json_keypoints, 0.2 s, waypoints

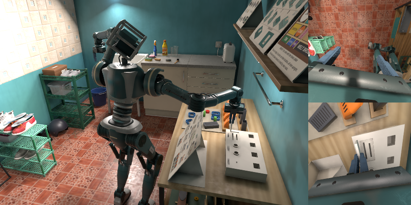R 215 -675 154, 2 2 -100, 22 -98 -1, 5. L 314 475 411, 0 0 -100, 0 -100 0, 110. Base. Camera -1070 -838 870, 79 45 -43, 49 -87 -3
{"right": {"points": [212.2, -677.1, 274.1, 212.1, -662.8, 154.3, 217.6, -687.0, 154.0]}, "left": {"points": [313.6, 474.5, 531.4, 313.5, 409.7, 411.3, 313.8, 539.7, 411.5]}, "base": [0.0, 0.0, 0.000]}

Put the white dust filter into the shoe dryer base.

{"right": {"points": [196.8, -692.4, 256.8, 196.2, -680.8, 137.0, 200.5, -700.4, 136.7]}, "left": {"points": [313.9, 474.4, 531.5, 313.8, 409.6, 411.3, 314.0, 539.6, 411.6]}, "base": [-0.1, 0.0, 0.000]}
